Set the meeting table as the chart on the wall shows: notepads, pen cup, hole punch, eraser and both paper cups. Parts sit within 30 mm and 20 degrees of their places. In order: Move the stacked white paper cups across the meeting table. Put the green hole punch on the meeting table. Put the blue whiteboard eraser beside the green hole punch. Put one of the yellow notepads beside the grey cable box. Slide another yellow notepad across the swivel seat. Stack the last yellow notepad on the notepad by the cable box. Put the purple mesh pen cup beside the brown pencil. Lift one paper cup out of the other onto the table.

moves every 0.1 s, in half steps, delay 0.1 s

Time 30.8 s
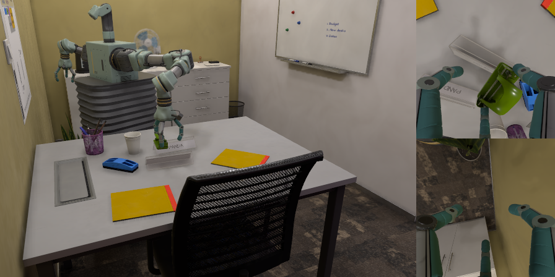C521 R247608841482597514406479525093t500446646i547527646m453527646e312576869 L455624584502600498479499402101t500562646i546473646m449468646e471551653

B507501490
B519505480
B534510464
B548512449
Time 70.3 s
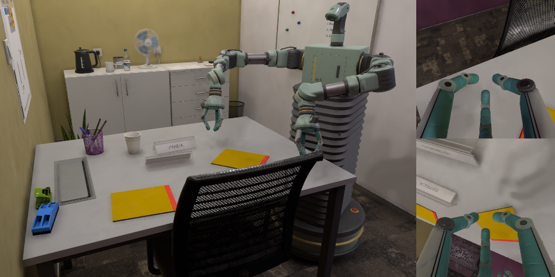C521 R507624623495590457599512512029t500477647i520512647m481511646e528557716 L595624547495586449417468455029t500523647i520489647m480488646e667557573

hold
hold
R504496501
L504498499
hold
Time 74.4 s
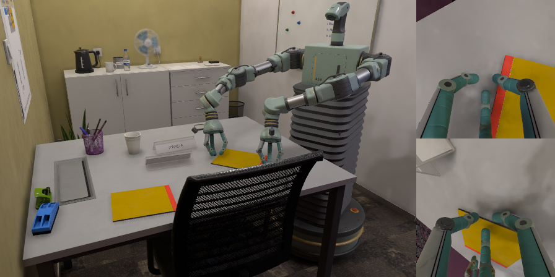C521 R509647601511590457572522566029t500477647i519511646m481511646e538576686 L566647575492586450408475471029t500523647i520489647m480488646e637571597

hold
hold
R514494496 L495496505
R523492492i502501501 L486494508m499500501
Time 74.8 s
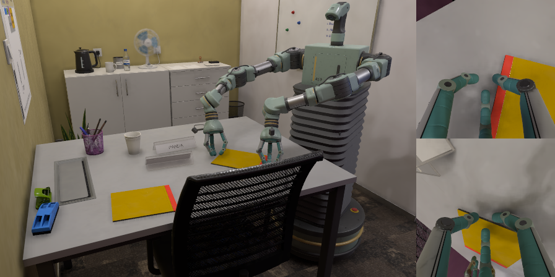C521 R509647601511590457572522566028t500477647i519511646m481511646e538576685 L566647575492586450408475471029t500523647i520489647m481489646e637571597

R528492490 L478494512
R527494493499500498500i501501500 L480494511
R521494494497500497500 L484496510
R517494495495500491500i498501500 L489496507
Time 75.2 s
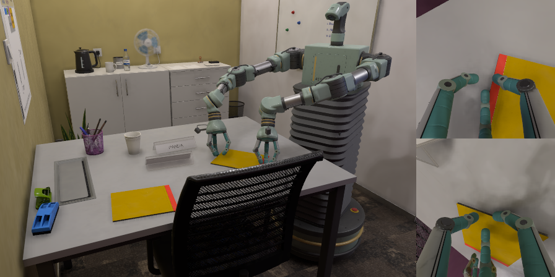C521 R513646599512589457572522566031t500477647i523510647m481511646e538576686 L561646577492586450408475471029t500523647i520489647m483487646e633571601

R510496497494500487500 L495498505m497501500
R506496498491500482500i494502499
R504496499490500480500 Lm494502501
R504494501490500480500i493503499 L501494502m493502501
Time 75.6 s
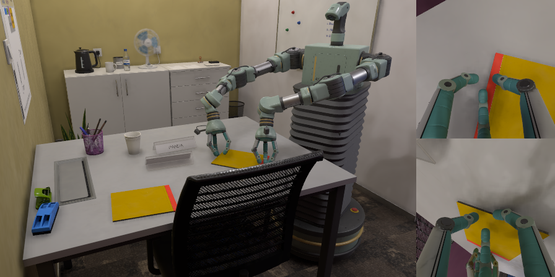C521 R513646599518587454574519565031t500477647i525509647m481511646e539577686 L561646577492586450407475471028t500523647i520489647m485485645e632572602

R506480500492500486500i492503499 L501480502m492503502
R508462500 L501460502m491503502
R510436499i490503498 L501436504
R514418498i489504498 L503418503m493506501
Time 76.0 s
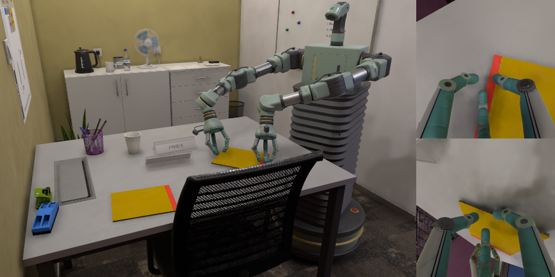C521 R513642599525583451575516564032t500477647i525510648m481511646e539578685 L561643577492586450407475471031t500523647i520489647m482483647e633570602

R526410495499504498500i488504497 L515410494501504502500
R543414489499506498500i488504497 L527414485502508501500m494507501
R566428482499512498500i487505497 L548428471502512501500m494508500
R584442475499514498500i487505497 L562444461501514502500m494509500
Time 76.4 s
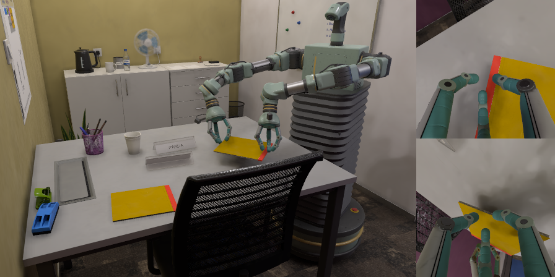C521 R516628599523584450577516562030t500477647i523510647m481511646e535571690 L564629575491587451407476474031t500523647i520489647m482482647e636560596

R597454474499518498500i487506497 L570456452501516502500m494510500
R602460473498518499500i487505497 L572462452501518502500m493510500
R602464473498518499500i487506497 L572462452501518502500m493511500
R604464472497518497500e503464481 L572462454501518502500m492511500
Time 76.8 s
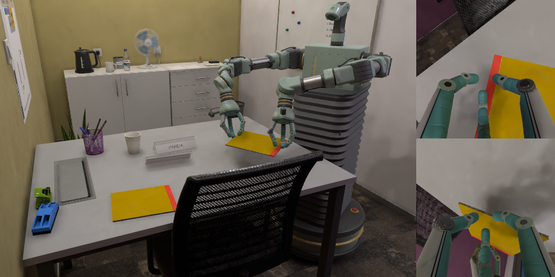C521 R531621595517584448583516554030t500477647i521511647m481511646e533565695 L576622566486587452404476484030t500523647i520489647m483483647e649552584

R604464470499518496500 L571464454501518502500m492512500
R604464470499518496500i487505497 L571466454502518501500m491512500
R603464468499518498500 L569466455502518501500m491513500
R603466468498518499500i487506497 L568466453502518501500m490513500
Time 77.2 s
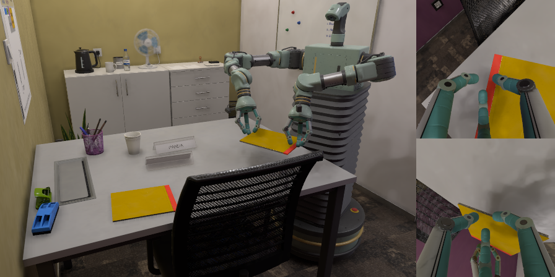C521 R547616590512584447588516544029t500477647i521511647m481511646e533558693 L589617557481587454403476494030t500523647i520489647m483484646e666547575

R605468468498518499500 L568466453501518502500m490514500
R605468468497518497500i486506496 L566468453501518502500m489514500
R605468466497518497500 L567468455501518502500m489515500
R605468466497518497500 L565470458502518501500m488515499
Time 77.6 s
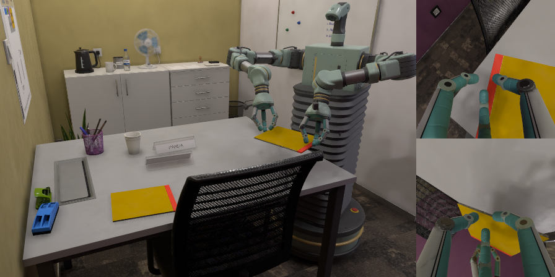C521 R565611585505584445593516533029t500477647i521511647m481511646e538549682 L603611546476587456403476506029t500523647i520489647m483486646e686544568

R604470464498518499500 L563470458502518501500
R602472464497518497500i486507496 L561470459502518501500m487516499
R602470464497518497500i485507496 L561472459501518502500m486516499
R602470464497518497500e565464425 L561472459501518502500m485516499
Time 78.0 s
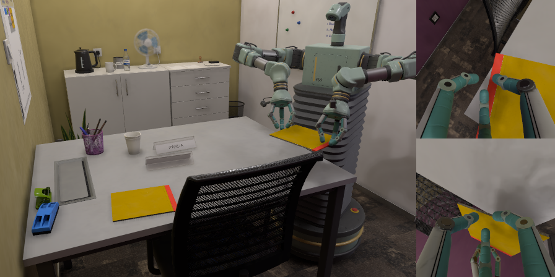C521 R580607580500584445596516524030t500477647i522511647m481511646e544545674 L614607538472587459404476516029t500523647i520489647m483487646e698543567

R604470464497518497500i484507496 L559474459501518504500
R602472462498518499500i483507496 L560472461503518503500
R602474462497518497500 L558474462502518501500m485516500
R599472461497518497500 L558472462502518501500m485517500
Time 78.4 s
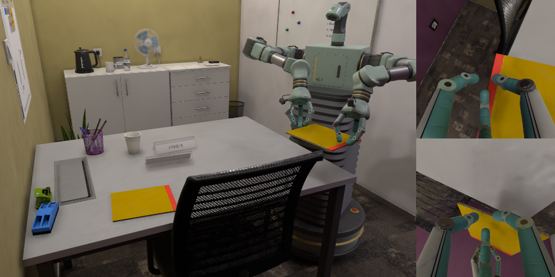C521 R596603574494584446598516514030t500477647i522511647m481511646e555538662 L625604529467586462407476526029t500523647i520489647m482487646e712543567

R599472461495518497500i482508495 L557474464502518501500
R597472461496518499500i481508495 L557474464502518501500m485518499
R599474461496518499500 L557476466502516501500
R595474462495518497500i480508494 L553476467502516501500
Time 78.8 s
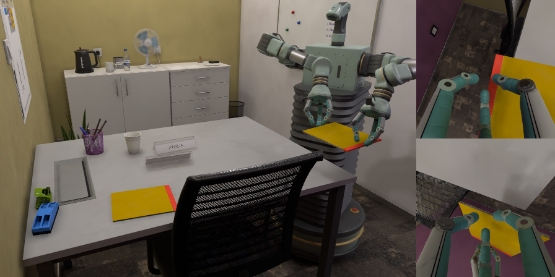C521 R613599569488584447599516503031t500477647i523511647m481511646e571532651 L637600520463587466410476537030t500523647i520489647m481487647e722544568

R584476465495516497500i479508494 L547478473502514501500m485518498
R566478470495514497500 L535480482504512501500
R540484481i479508494 L517486495m484518498
R520490489i478508493 Lm484518498
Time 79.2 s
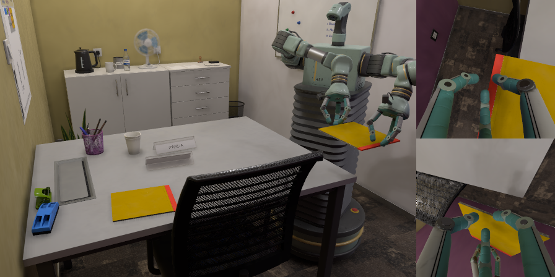C521 R626596564483584448599516495030t500477647i522511647m481511646e586529643 L646597513460586469414476544029t500523647i520489647m481488647e728545569

hold
Ri478508493 L492496517m484518498
Ri478509493
Ri477509493 Lm483519498
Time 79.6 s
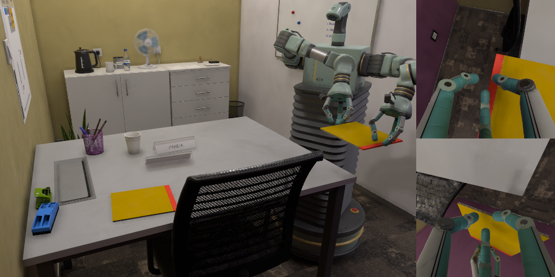C521 R627596563483584448599516494030t500477647i522511647m481511646e588529643 L646597512460587469414477545029t500523647i520489647m481488646e729545570

hold
B499498500
Ri477510493 Lm482519498 B497494500
B494488500
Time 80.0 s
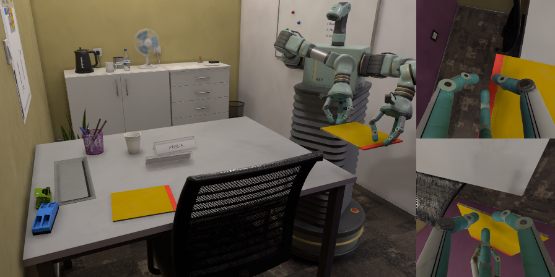C521 R627597564483584449599516494029t500477647i521510646m481511646e588529643 L646597513460587469414476545029t500523647i520489647m481488646e729545570

Ri477510493 B490482500
B487475500
Ri477511493 Lm483520498 B484469500
B481463500
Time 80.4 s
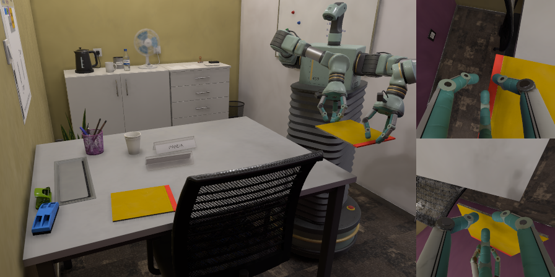C521 R622596574483584448599516494029t500477647i520510646m481511646e583529653 L642597523460586469414477545030t500523647i520489647m480487646e724544580

Lm483521498 B477458500
B475453500
Ri477512493 B473449500
B471445500
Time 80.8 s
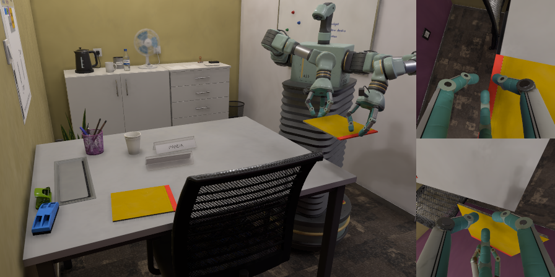C521 R615596590483584448599516494029t500477647i520510646m481511646e577529667 L635597539460586469414477545030t500523647i520489647m480487647e718544594

Lm482522498 B469442499
B467438499
B466435500
Lm482522497 B465433500
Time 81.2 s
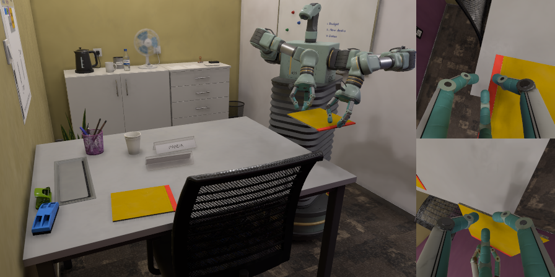C521 R602596619483584449599516494029t500477647i520511647m481511646e564529698 L622597567460586469414477545030t500523647i520489647m480487647e704544625

B464432500
Ri477512493 Lm482523497 B464432500
L492496517505500503500m482523497 B464431500
B464431500
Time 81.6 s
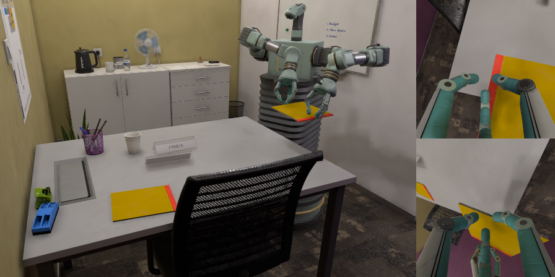C521 R591596644483584448599516494029t500477647i520512647m481511646e554529720 L611596593460586469414477545029t500523647i520489647m481488647e695545646

Ri476511492 L492498517m481523496 B464432500
B465434500
B466436499
Lm480523497 B468439500
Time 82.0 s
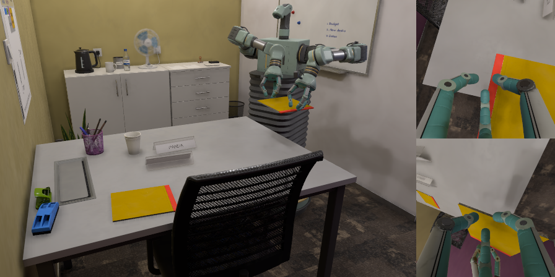C521 R578596672483584448599516494030t500477647i520512647m481511646e542529748 L598597621460586469414476545029t500523647i520489647m482488646e683545675

B469442500
Lm479523497 B471446500
Ri476510491 B473450500
B476455500
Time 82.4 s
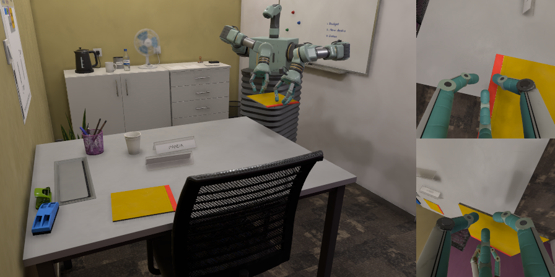C521 R568596696483584448599516494030t500477647i520512647m481511646e531529773 L587597645460586469414476545029t500523647i520489647m481488646e672545700

B479460500
Lm479524496 B482465500
B485471500
B488476500
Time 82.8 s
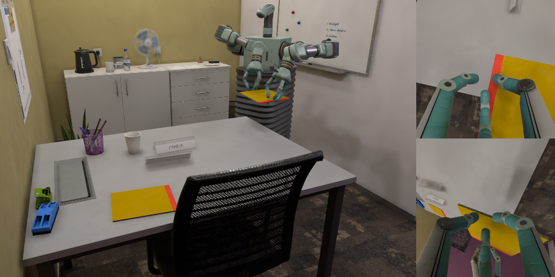C521 R560596714483584448599516494029t500477647i519511646m481511646e522529793 L580597663460586469414476545030t500523647i520489647m480487646e662545720

B491483500
Ri478511493 B494489500
Lm480525497
B501498500
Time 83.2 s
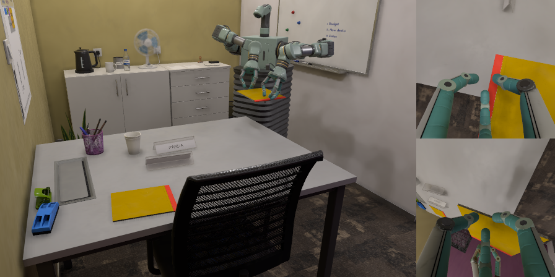C521 R557596720483584448599516494029t500477647i519511646m481511646e520529799 L577597668460586469414477546030t500523647i520489647m480487647e660545725

B505498500
Lm481525496 B509495501
B512493501
Ri478511494 B515490502
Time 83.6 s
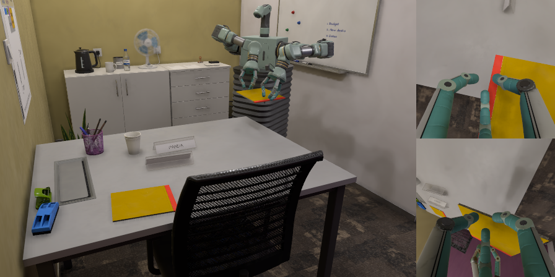C521 R556596718483584449598516494029t500477647i519511646m481511646e518529798 L576597667460586469414476545030t500523647i520489647m480487647e658545724

Lm481525496 B519488502
B523487502
B526485502
Lm482525496 B528483503
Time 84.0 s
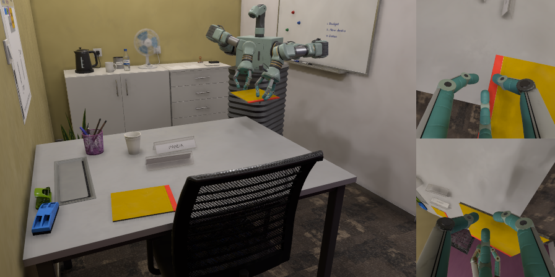C521 R547596715483584448599516495030t500477647i521512648m481511646e510529794 L567596664460586469414476545030t500523647i520489647m480487647e651545722

Ri476510492 B532481503
B535479503
Ri476510491 Lm481525496 B538477503
B540476504
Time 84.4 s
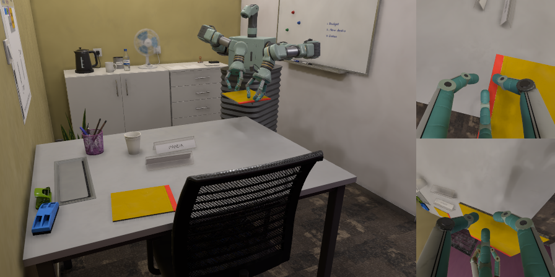C521 R534596709484584448599516496030t500477647i521512647m481511646e497529788 L555597658460586469414476544029t500523647i520489647m481488647e638545717

Ri476509491 B543475504
B546473505
B549471505
Lm480524496 B551470505
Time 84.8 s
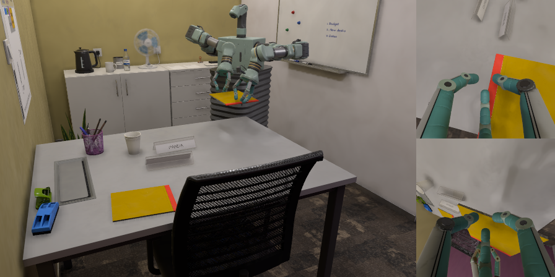C521 R517596701485584448599516497029t500477647i519511646m481511646e479529780 L538597650461586468413476543029t500523647i520489647m481488646e621545710

B552469505
B554468505
B556466505
Ri478511493 Lm479524497 B558465505
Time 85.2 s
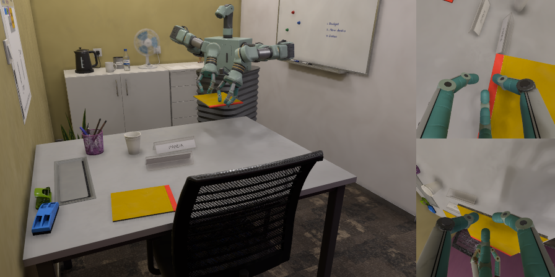C521 R496596690485584448599516498029t500477647i519511646m481511646e457529769 L517597640461586467412476542029t500523647i520489647m481488646e600545702

B559465506
B560465506
B561464506
Ri478511493 B561463505
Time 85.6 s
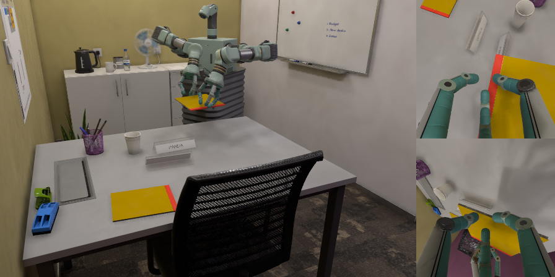C521 R472596679486584448599516500029t500477647i519511646m481511646e432529757 L494597628462586467412476540030t500523647i520489647m481487647e577545692

B562463506
B562463506
B563463506
B562463506
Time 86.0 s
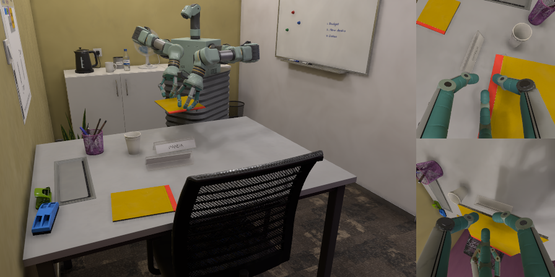C521 R447596666487584447599516501029t500477647i520511646m481511646e407529744 L471597616462586466411476539030t500523647i520489647m481487647e552545681

Ri479511493 B562464506
B561464506
Ri479511494 B561464505
B560464506
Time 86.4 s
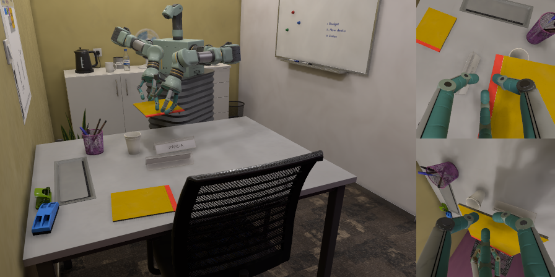C521 R423596653488584447599516503029t500477647i520512646m481511646e381529730 L448597603463586466410476537030t500523647i520489647m481487647e528545670

B559465506
B557466505
Ri477510493 B556467505
B554468505
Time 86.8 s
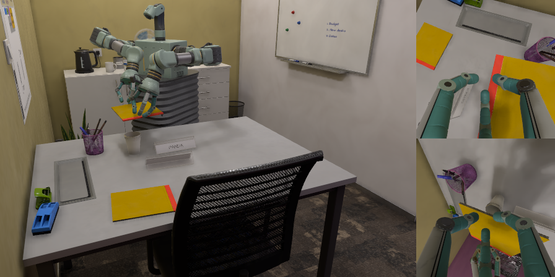C521 R401596640489584447599516505030t500477647i521512647m481511646e357529717 L425597591463586465410476536030t500523647i520489647m481487647e505545658

Ri477510492 B552469505
Ri477509492 B550470505
Ri476509492 B548471505
B546473504
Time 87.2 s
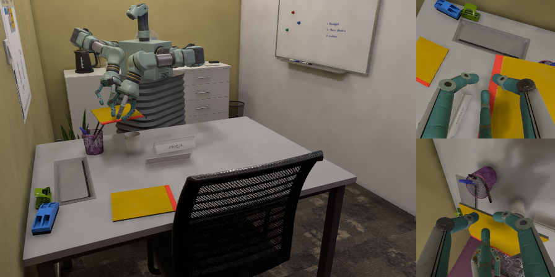C521 R381596629490584447599516506030t500477647i521512647m481511646e336529704 L406597580464586465409476535030t500523647i520489647m481487647e484545648

B543475504
Ri476509492 B540476504
B537478504
B534479503
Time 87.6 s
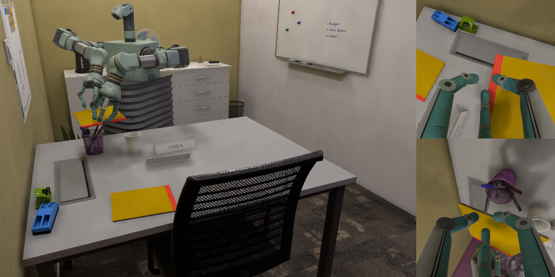C521 R363596618490584447598516507030t500477647i521512647m481511646e315529691 L389597570464586464409476534030t500523647i520489647m481487647e464545638

Ri476509491 B532481503
B528483503
B525485502
B522487502
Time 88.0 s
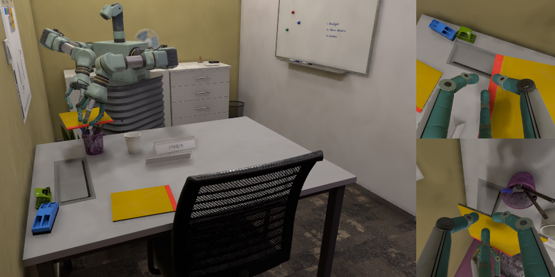C521 R353596612491584447598516508029t500477647i519511646m481511646e305529686 L380597564465586464409476533030t500523647i520489647m481487647e455545633

B519489502
Ri478510493 B515491502
B511493501
B507496500
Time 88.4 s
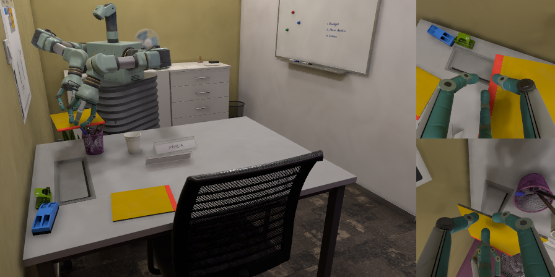C521 R346596607491584447598516508029t500477647i519511646m481511646e298529681 L373597560465586464408476533030t500523647i520489647m481487647e448545629

Lm480525496 B504498500
hold
hold
hold
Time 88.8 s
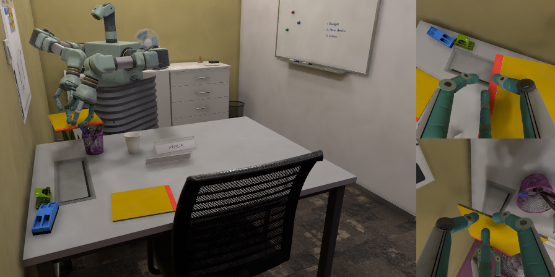C521 R345596607491584447598516509029t500477647i519511646m481511646e296529680 L372597559465586464408476532030t500523647i520489647m481487647e446545628

Ri479510494
hold
hold
hold
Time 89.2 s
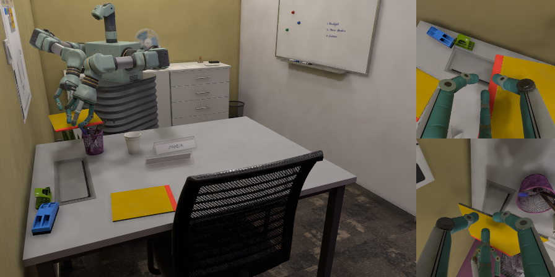C521 R345596607491584447598516509029t500477647i520512647m481511646e296529680 L372597559465586464408476532030t500523647i520489647m481487647e446545628

Ri478510493
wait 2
R483496476 L467498499
R460498459495504497500 L443502480
R439502442 L420504464
R433504435 L414506457504502501500
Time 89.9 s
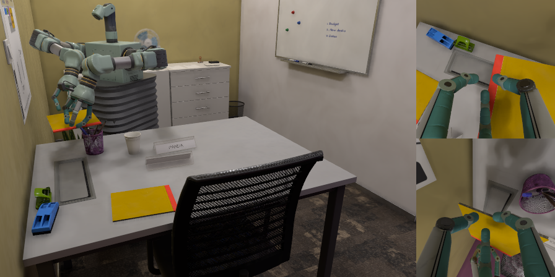C521 R342596604491584447598516508029t500477647i520512647m481511646e294531679 L369597556465586464408476532030t500523647i520489647m481488647e441545626

R437512436i477509493 L418514458
R446522444495504497500 L429526465
R466544459 L447546481
R483562476 L464564497m481524496
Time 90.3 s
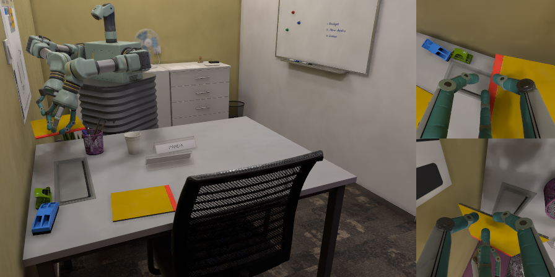C521 R330599594490584447598516507029t500477647i520512647m481511646e290538679 L357600546465587464409477534030t500523647i520489647m480488647e424547621

R499574488 L478576510
R504576493 L483578515
R507576494i479510492 L486578518
R507576494e516556491 L486578518
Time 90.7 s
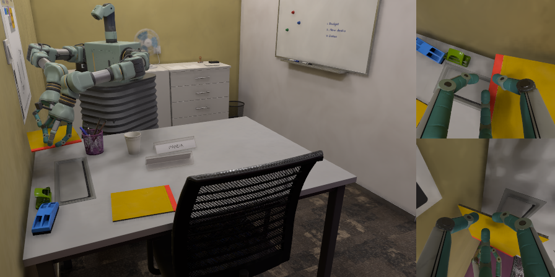C521 R327614591490584447598516506028t500477647i519511647m481511646e290549677 L354615543465586464409477534029t500523647i520489647m480489646e419556619

R509576495 L486578518
R509576495 L484578519
R509576495i481512494 L487578520
R507574496 L487578520
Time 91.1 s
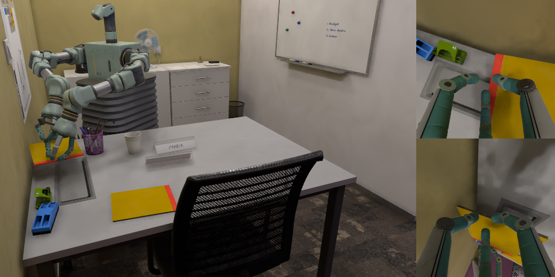C521 R327629591490584447599516506028t500477647i518510645m481511646e291558676 L354629543465586464409477534030t500523647i520489647m480488646e418565619

R509564495i482512495 L487568520
R509550495 L484556519
R509536494 L484542519
R509526494i481512495 L484532519
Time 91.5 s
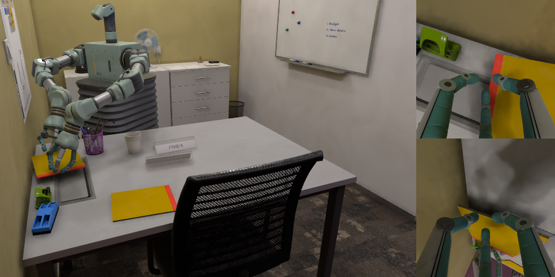C521 R327640591490584447599516506029t500477647i519511646m481511646e293565676 L354640543465586464409477534030t500523647i520489647m480489646e416570620

R507514494 L486518518
R509504495
Lm481523497
L485498521
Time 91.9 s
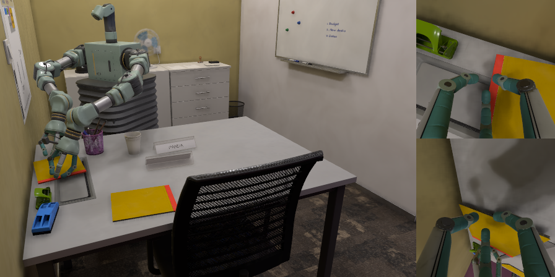C521 R327644591490584447598516506030t500477647i521512647m481511646e294569676 L354644543465586464409477534030t500523647i520489647m479490646e415573620

Ri479510493 Lm482522497
Ri478510493
Ri478510492 Lm482521497
Ri477509492e507520502
Re503540505 Lm483521497
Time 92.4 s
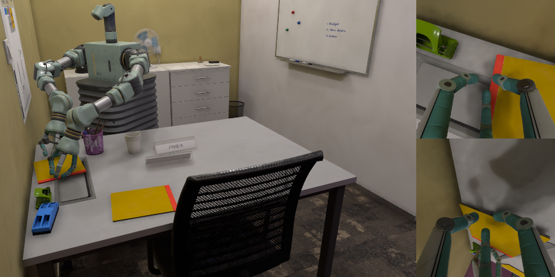C521 R327644592490584447598516506030t500477647i521512647m481511646e294569676 L354644543465586464409477534030t500523647i520489647m479490647e415573620

Re502558508
Re503566512 Lm483520497
Ri477509492e507568512
Re512566513
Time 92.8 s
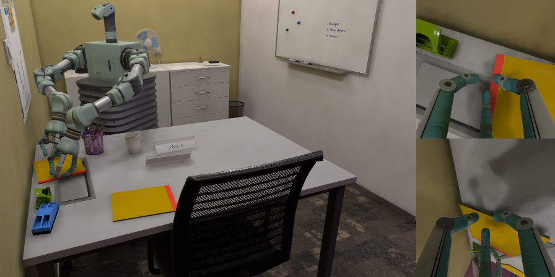C521 R327644591490584447598516506030t500477647i521512647m481511646e292576678 L354645543465586464409477534029t500523647i520489647m480490647e415573620

Re518564514
Ri477509492e523562515 Lm483519497
Re527560516
R509494495495500497500e533558514
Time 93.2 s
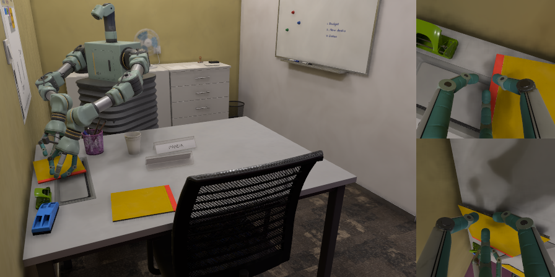C521 R327644591490584447598516506029t500477647i520512646m481511646e292587680 L354644543465586464409477534029t500523647i520489647m480490647e415573620

Ri477509493e539558514
Re543552513 Lm483519498
Re544544511 Lm483518498
Lm484518498
